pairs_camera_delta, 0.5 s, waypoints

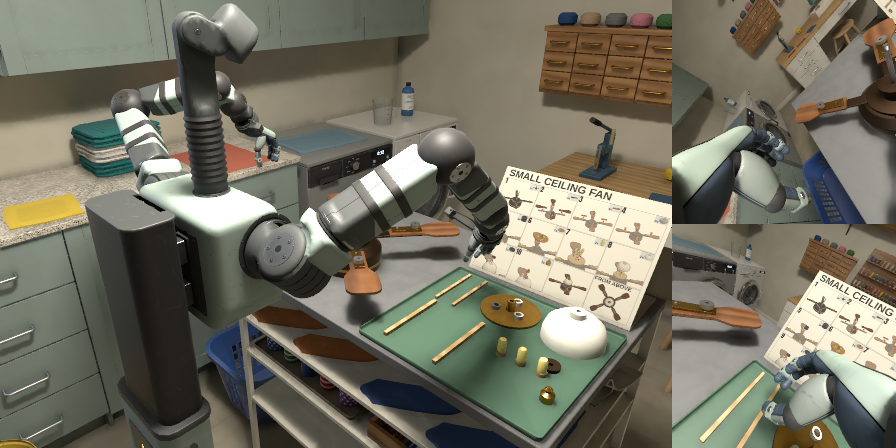R 329 76 1226, -29 72 63, 67 -33 67, 26, tips 13 21 104, 20 59 106, 5 60 105, -8 33 55. L -193 -179 1423, 2 91 42, -59 35 -73, 48, tips 13 -9 104, 17 -70 106, 4 -70 105, -10 -71 103. Base. Camera 712, -1 -91 -42

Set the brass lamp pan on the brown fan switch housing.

R: position x=+89 y=+53 z=-42 rotation rx=+0.5 ry=+3.4 rz=+2.2 grip=+3 thumb thumb_x=+0 thumb_y=-2 thumb_z=+0 index index_x=+0 index_y=+1 index_z=+0 middle middle_x=+0 middle_y=+1 middle_z=+0 ring ring_x=+0 ring_y=+0 ring_z=+0 | L: position x=+1 y=+0 z=+0 grip=+1 thumb thumb_x=+0 thumb_y=+0 thumb_z=+0 index index_x=+1 index_y=+0 index_z=-1 middle middle_x=+0 middle_y=-1 middle_z=+1 ring ring_x=+0 ring_y=+0 ring_z=+0 | base forward=+0 left=+0 turn_left=+0.0
